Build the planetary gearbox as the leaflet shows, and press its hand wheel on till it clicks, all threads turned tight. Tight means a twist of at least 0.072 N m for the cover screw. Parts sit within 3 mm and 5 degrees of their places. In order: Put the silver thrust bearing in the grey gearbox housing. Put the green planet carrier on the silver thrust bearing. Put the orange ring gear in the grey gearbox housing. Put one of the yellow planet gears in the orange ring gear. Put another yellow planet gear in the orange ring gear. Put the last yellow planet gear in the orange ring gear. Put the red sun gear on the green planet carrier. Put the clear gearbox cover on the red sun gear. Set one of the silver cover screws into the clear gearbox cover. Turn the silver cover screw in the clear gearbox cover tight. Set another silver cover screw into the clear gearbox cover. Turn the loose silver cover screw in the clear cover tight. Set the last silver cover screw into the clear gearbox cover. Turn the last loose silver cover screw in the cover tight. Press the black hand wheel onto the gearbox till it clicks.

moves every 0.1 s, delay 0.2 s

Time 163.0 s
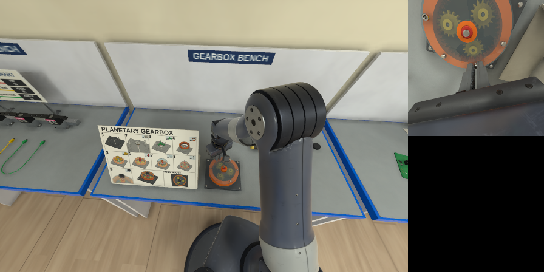C553 R519674344501600500409501459007e533548295

R499500500501550501500
R499500500501542501510
R499500500500525501508
R499500499500509501500
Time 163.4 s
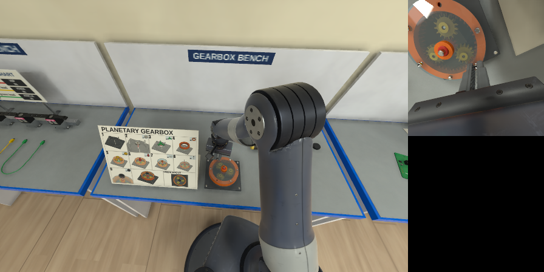C553 R519674344501600500406501535007e533548295

hold
R501499499501496500500
R501499500500476500500
R501499499500456500500
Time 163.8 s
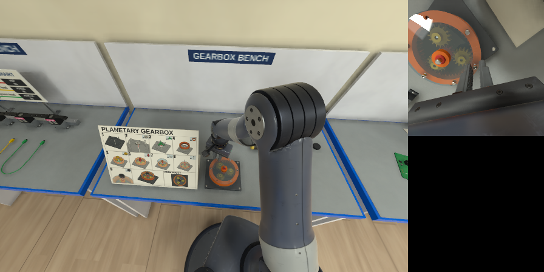C553 R519674344500600500412500548015e533548295

R501499499500447500500
R500499499500444500500
R500500500501444499500
R501500499501444499500
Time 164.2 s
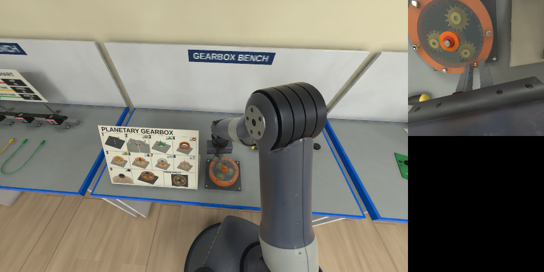C553 R519674344500600500401500486015e533548295

R501499499500444500500
R501499499500445500500
R500500499500445499500
R500499499500445499500
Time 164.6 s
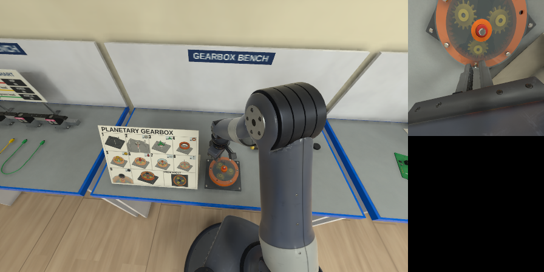C553 R519674345500600500445500416015e533548295

R500499500500445500500
R501499499500444500500
R501500499501444500500
R501499499501444500500
